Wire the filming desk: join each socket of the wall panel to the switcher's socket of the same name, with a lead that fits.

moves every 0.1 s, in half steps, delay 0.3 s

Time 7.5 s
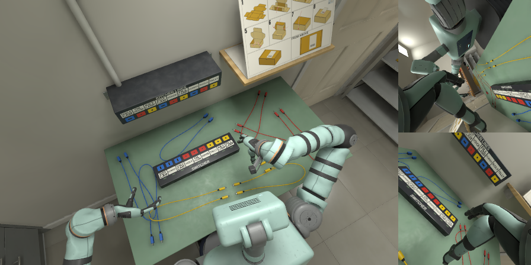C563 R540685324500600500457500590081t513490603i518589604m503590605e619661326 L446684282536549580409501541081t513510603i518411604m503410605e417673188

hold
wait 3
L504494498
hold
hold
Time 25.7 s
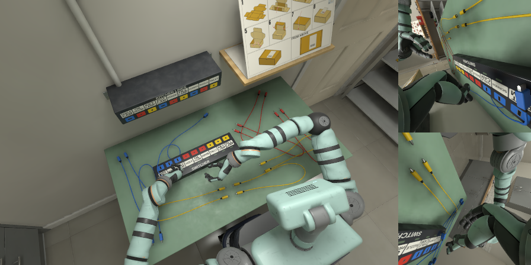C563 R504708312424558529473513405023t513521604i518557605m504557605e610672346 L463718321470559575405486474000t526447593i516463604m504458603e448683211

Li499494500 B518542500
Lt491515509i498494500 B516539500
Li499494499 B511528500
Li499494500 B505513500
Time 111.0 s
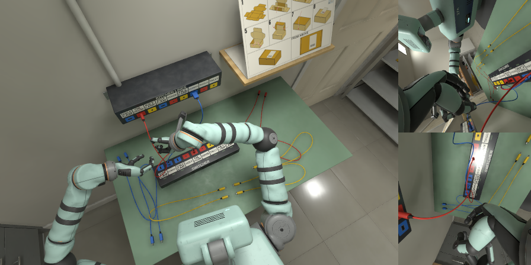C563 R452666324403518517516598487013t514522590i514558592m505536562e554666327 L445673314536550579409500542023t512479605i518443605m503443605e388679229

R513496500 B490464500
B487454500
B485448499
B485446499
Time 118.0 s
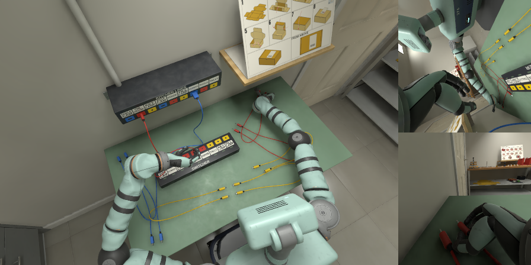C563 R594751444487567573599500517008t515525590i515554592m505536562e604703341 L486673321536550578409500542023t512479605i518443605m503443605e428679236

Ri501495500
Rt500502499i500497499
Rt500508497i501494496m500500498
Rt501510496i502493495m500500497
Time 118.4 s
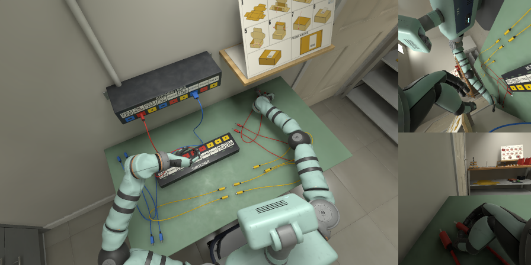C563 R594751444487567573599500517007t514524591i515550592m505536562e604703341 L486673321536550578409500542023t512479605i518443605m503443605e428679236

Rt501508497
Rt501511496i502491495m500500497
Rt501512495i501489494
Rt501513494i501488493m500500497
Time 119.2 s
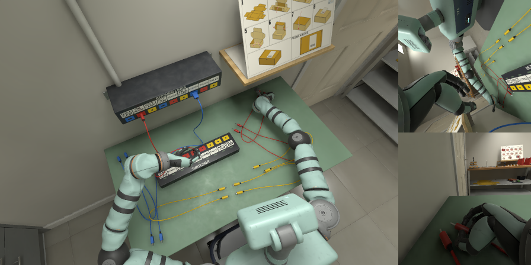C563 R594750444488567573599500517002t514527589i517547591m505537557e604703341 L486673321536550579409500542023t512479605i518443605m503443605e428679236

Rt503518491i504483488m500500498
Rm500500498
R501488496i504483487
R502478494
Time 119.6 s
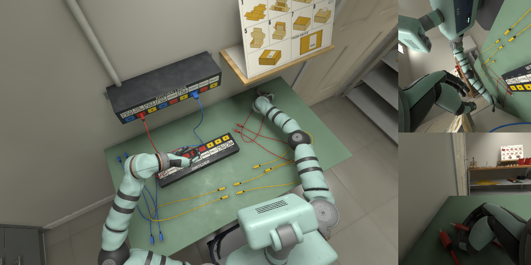C563 R594750444487567573599500517002t514528589i515547592m505537555e604703341 L486673321536550578409500542023t512479605i518443605m503443605e428679236

R504462493
R502448488500502503500
R501440474499506507500
R499440457495510512500
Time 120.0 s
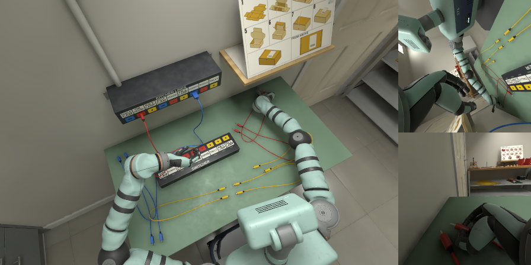C563 R594748444488567573599500517002t514528590i515547592m505537553e605700341 L486673321536550578409500542023t512479605i518443605m503443605e428679236

R499446436493514518500
R497452417492518522500
R494456404491522526500
R490458397488524529500
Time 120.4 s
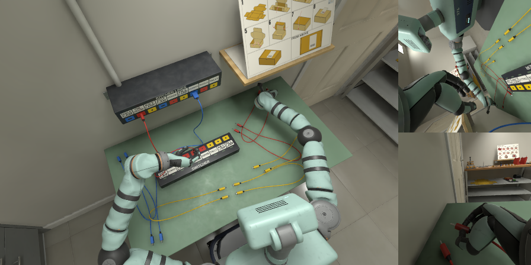C563 R594736438487568572599507511001t514528590i516547592m505537553e615687340 L486673321536550578409500542023t512479605i518443605m503443605e428679236

R483458389487526531500
R476458386486528532500
R471460385486528532500
R466464385486528532500
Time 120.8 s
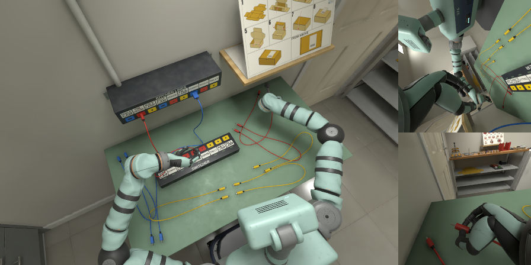C563 R592727416485570570596527494001t514528590i516547592m505537553e628676334 L486673321536550578409500542023t512479605i518443605m503443605e428679236

R459468387486528532500
R455470389486530532500
R449472389485530534500
R445474391485528534500
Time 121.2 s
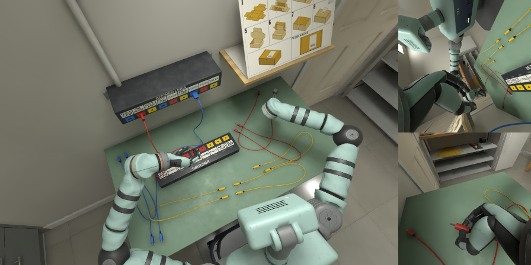C563 R585719391481572567583548472001t514528590i516547592m505537553e635671329 L486673321536550578409500542023t512479605i518443605m503443605e428679236

R440478395485528534500
R437480400485528534500
R435482406486528532500
R433486412486528532500
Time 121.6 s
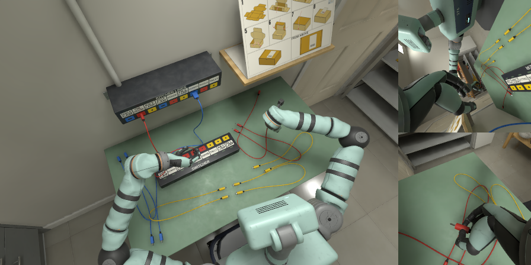C563 R574713367478573565560563450001t514528590i516547592m505537553e636670328 L486673321536550578409500542023t512479605i518443605m503443605e428679236

R430490418487526534500e472512518
R431492424489526532500
R429494430487526531500
R426496435486524532500
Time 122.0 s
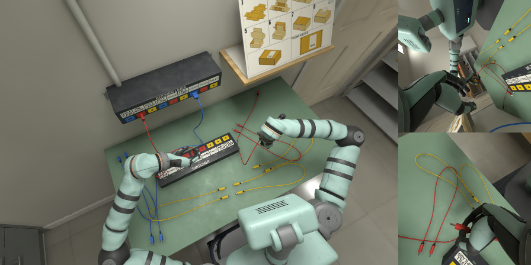C563 R559710346473573563531569434001t514528590i516547592m505537553e632672331 L486673321536550578409500542023t512479605i518443605m503443605e428679236

R421498442487526534500
R419500447487526534500
R412502452486528535500
R408506460486530538500
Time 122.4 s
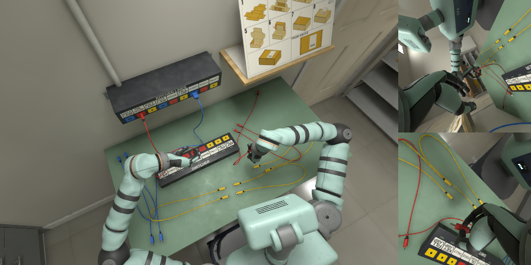C563 R544709332469571563501566425001t514528590i516547592m505537553e622676336 L486673321536550578409500542023t512479605i518443605m503443605e428679236

R401510469485530540500
R395512479485532542500 L503500497
R390516494485534542500 L499510492
R389520508485534545500 L496526483
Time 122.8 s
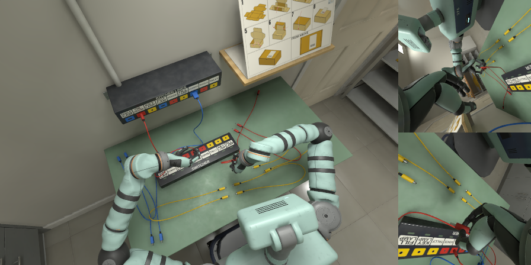C563 R521711322465569564464553423001t514528590i516547592m505537553e607683340 L486673321536550578409500542023t512479605i518443605m503443605e428679236

R389524524485534545500 L488550471
R393524538485534542500 L482572462
R404528552489528535500e449568489 L480588452
R417532561492522528500e459560487 L478596448
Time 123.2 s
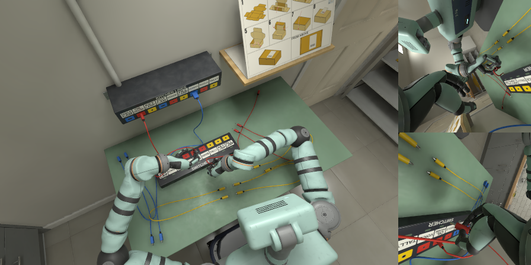C563 R499715323461565566435531431001t514528590i516547592m505537553e592696340 L485678319536550579409500542023t512479605i518443605m503443605e426682231

R438532558496514520500 L480592452
R459532549498506512500 L484580457
R476524535500502506500 L489556470
R489516519 L495534481
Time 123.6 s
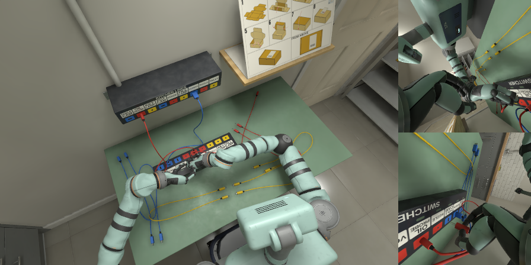C563 R479722335460562568418509444001t514528590i516547592m505537553e582708338 L480699308536550579409500542023t512479605i518443605m503443605e424687215

R498506509 L499514492
L503502497
hold
R501498498
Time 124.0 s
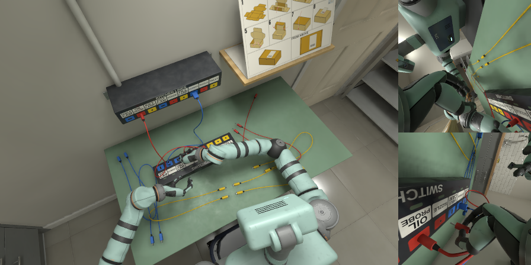C563 R474727341459561568417506445001t514528590i516547592m505537553e580712337 L477710303536550579409500542023t512479605i518443605m503443605e424687209

L501496498
R503502500
R504508501500500503500
R505516504499500504500
R505518504499500504500
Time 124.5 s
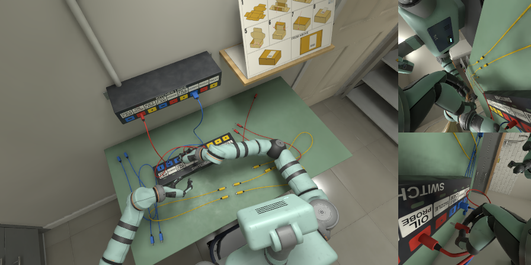C563 R473727342459560569416506445001t514528590i516547592m505537553e580712336 L477710302536550579409500542023t512479605i518443605m503443605e424687209

R503518503
R503514500
R503510500499500502500
R503506500t504517491
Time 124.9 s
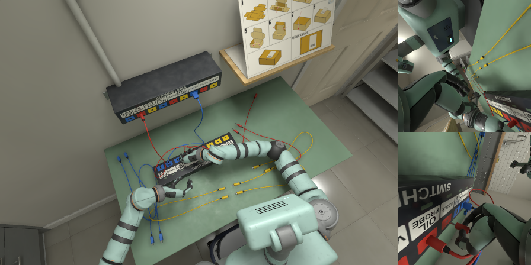C563 R474731343458560568416503445001t514528590i516547592m505537553e582717336 L477710302536550578409500542023t512479605i518443605m503443605e424687209

R503504500
hold
hold
hold
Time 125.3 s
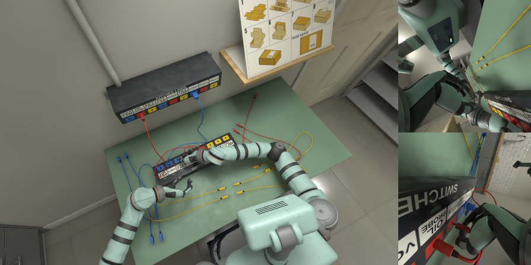C563 R474733343457560568416502445001t514528589i515547592m505537553e582718336 L477710302536550579409500542023t512479605i518443605m503443605e424687209

R503506500t505522487i506479482
R504508501t505523486i506478480
R504510501t505524485i506477479
R503514500
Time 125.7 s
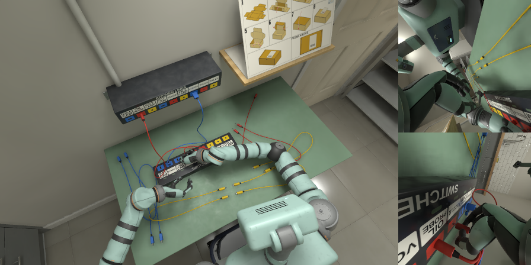C563 R474734343457560568416503445001t515528589i515547592m505537553e582719336 L477710302536550579409500542023t512479605i518443605m503443605e424688209

R503516503
R503518503e501506498
R503522503e501506498
R503518503
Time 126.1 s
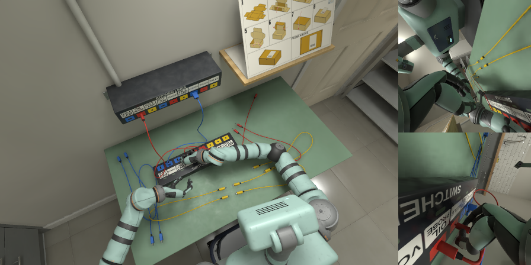C563 R474735342457559568416502445001t514529589i515547592m505537553e582720335 L477710302536550579409500542023t512479605i518443605m503443605e424688209

Rt505524484i506477480
hold
R503510503
R502504501
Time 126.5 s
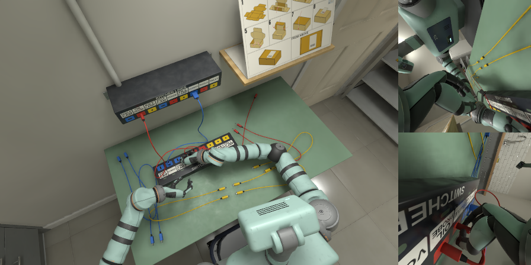C563 R474736343457559568416502445001t513529589i515547592m505537553e583720335 L478710302536550579409500542023t512479605i518443605m503443605e424688209

R502502501
hold
hold
R503498500500500500500
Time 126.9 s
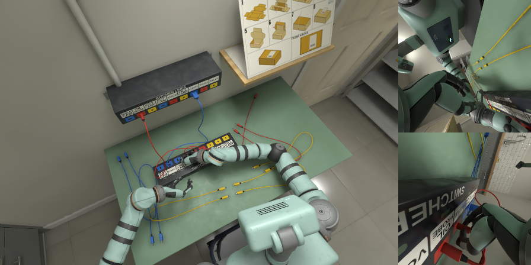C563 R474736343457560568416502445001t513529589i515547592m505537553e583719336 L477711302536550578409500542023t512479605i518443605m503443605e424688209

hold
hold
hold
R503496500
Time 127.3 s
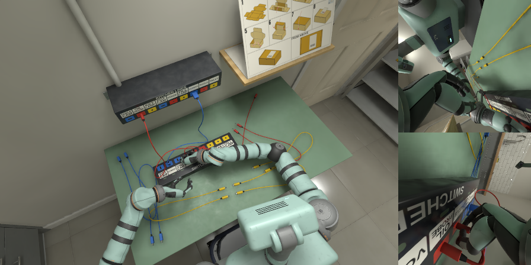C563 R474736343457560568416502445001t514529589i515547592m505537553e583719336 L477710302536550579409500542023t512479605i518443605m503443605e424688209

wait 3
Rt503518489i504482487
Rt500506497i501494497
Rt500499500i500501500
Rt500498500
Rt500498500i500501500
R501498498t500498500i500502500
Rt500494501i499507499m500500502
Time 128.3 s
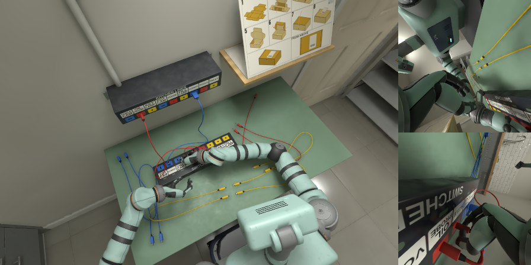C563 R474736342457560568416502445003t514528590i515549592m505537553e583719336 L477710302536550579409500542023t512479605i518443605m503443605e424687209

Rt500491501i499510499m500500505
Rt500493501i499506499m500499506
Rt500494501m500499506
Rm500500504
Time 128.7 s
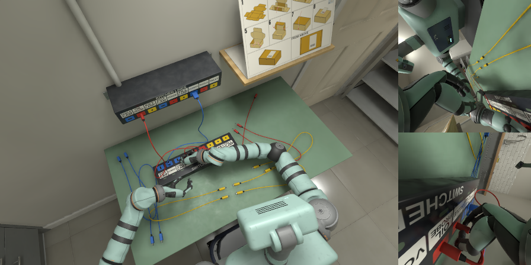C563 R474736343457560568416502445009t514524590i515553592m505537554e583719336 L477710302536550579409500542023t512479605i518443605m503443605e424687209

Rm500500503
R507498501t500496500m500500503
R509500495
R516500487t501495501m500500503
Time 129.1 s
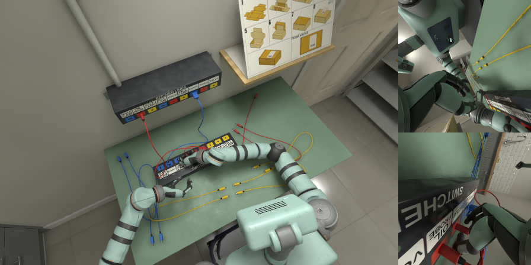C563 R474736342457560568416502445014t514521590i514558591m505537560e582719336 L477710302536550579409500542023t512479605i518443605m503443605e424687209

R524492471m500500501
R533482457t502494501
R535470446t500499500m500500499
R532460440t500504500e506476508
